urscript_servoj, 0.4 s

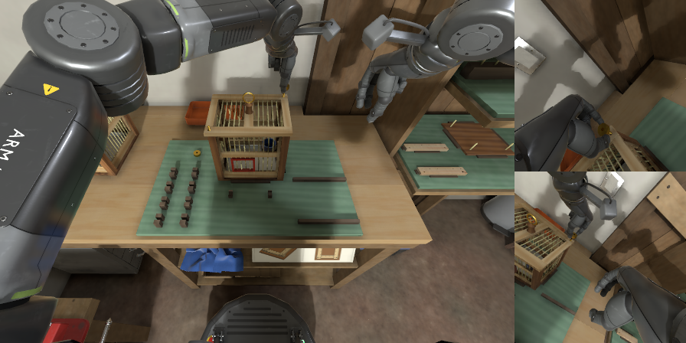R joints 123 58 -102 118 -101 77 -119, 460 -231 1128, 0 0 -100, 100 0 0, 30, tips 15 24 125, 24 69 125, 6 69 125, -10 40 66, -21 39 60. L joints 109 -4 -110 49 93 -56 41, 643 -78 1077, 0 0 -100, -96 26 0, 10, tips 15 -29 124, 16 -63 125, 7 -45 63, -10 -43 56, -22 -41 51. Torso joints 312. Base. Head 0 50. Camera 83 -2 1396, 62 0 -79, 0 -100 0
servoj([2.1455, 1.0156, -1.7772, 2.0574, -1.7620, 1.3402, -2.0720]) # right
rq_move(175) # right
set_thumb([0.015, 0.024, 0.125]) # right
set_index([0.024, 0.069, 0.125]) # right
set_middle([0.006, 0.069, 0.125]) # right
set_ring([-0.010, 0.040, 0.066]) # right
set_little([-0.021, 0.039, 0.060]) # right
servoj([1.9006, -0.0700, -1.9174, 0.8486, 1.6251, -0.9854, 0.7227]) # left
rq_move(228) # left
set_thumb([0.015, -0.029, 0.124]) # left
set_index([0.016, -0.063, 0.125]) # left
set_middle([0.007, -0.045, 0.063]) # left
set_ring([-0.010, -0.043, 0.056]) # left
set_little([-0.022, -0.041, 0.051]) # left
set_torso([0.312])
set_base([0.000, 0.000, 0.0000])
set_head([0.0013, 0.8740])

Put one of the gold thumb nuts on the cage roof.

set_middle([0.006, 0.070, 0.125]) # right
servoj([1.8989, -0.0667, -1.9191, 0.8551, 1.6216, -0.9822, 0.7270]) # left
rq_move(255) # left
set_thumb([0.016, -0.038, 0.122]) # left
set_index([0.017, -0.053, 0.122]) # left
set_little([-0.021, -0.041, 0.051]) # left
